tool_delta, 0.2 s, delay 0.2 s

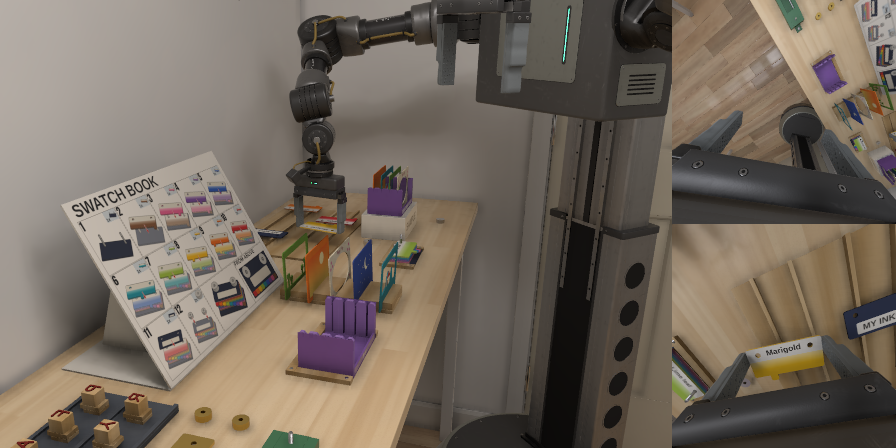R -38 437 1383, 0 100 0, -88 0 47, 100. L 166 54 746, 0 100 0, -44 0 90, 110. Base. Camera 494, 0 30 95, 100 0 0

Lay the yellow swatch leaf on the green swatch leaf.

R500469483500499534497 L500500500 B500500500
